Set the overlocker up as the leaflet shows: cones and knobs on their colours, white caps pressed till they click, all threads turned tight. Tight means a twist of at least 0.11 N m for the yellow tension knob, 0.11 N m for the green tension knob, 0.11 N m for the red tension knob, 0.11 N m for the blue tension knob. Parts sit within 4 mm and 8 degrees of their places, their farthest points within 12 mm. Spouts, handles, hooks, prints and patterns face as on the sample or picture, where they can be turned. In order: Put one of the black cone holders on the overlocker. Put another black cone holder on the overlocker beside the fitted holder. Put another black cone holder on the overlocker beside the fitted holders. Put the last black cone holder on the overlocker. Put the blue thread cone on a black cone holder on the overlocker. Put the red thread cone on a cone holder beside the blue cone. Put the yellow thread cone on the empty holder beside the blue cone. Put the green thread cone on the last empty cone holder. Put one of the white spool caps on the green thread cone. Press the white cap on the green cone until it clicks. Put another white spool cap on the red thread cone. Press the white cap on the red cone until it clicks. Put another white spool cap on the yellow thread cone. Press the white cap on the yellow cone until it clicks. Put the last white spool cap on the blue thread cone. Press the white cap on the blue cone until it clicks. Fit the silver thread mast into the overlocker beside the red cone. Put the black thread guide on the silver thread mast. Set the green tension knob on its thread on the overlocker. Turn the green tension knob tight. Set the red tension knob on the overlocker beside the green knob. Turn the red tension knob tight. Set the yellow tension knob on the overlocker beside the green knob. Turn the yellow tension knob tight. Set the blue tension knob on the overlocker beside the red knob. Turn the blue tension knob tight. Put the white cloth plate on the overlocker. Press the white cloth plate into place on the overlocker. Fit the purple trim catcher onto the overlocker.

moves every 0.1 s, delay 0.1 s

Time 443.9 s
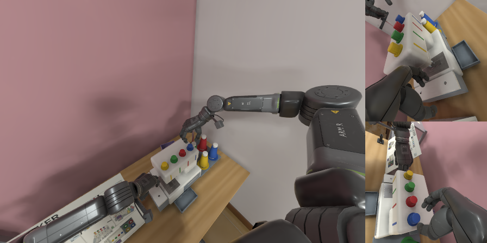C540 R510617356500600500400500491034t514522624i524571626m506571625r490541566l479539560e596546322 L458650312483598506444495417054t515487624i525416626m507420625r490460566l478461560e386604247

L475461524501502501500
L475461525501502500500
L475462525501502500500
L474469527502503501500
L470479531502503501500
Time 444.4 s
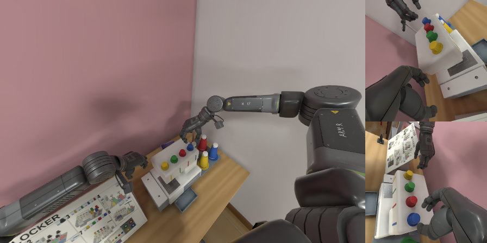C540 R510617356500600500400500491034t514522624i524571626m506571625r490541566l479539560e596546321 L446632325482598509441496419052t515487624i524419626m507420625r490460566l478461560e381593251

L467490533502502500500
L466500534502503500500
L470504530502503501500
L477504522
L487502512
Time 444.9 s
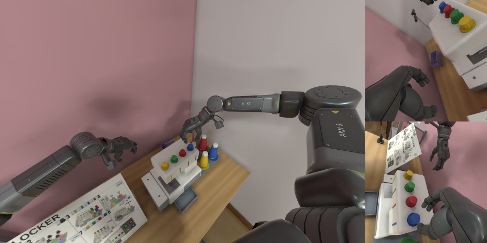C540 R510617356500600500400500491034t514522624i524571626m506571625r490541566l479539560e596546321 L429630343481597512437498422052t515487624i524419626m507420625r490460566l478461560e379587254

L495500504501500500500
L499499500
hold
hold
B501500496
B502501484
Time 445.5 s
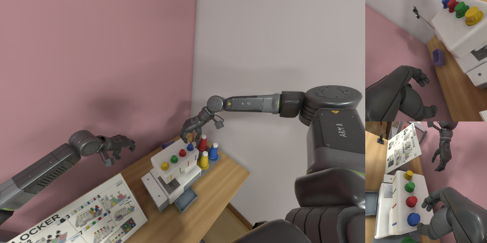C540 R510617356500600500400500491034t514522624i524571626m506571625r490541566l479539560e597546321 L427630345481597513437499422052t515487624i524419626m507420625r490460566l478461560e379587255

B504502468
B506504453
B507504442
B508504435
B509505432
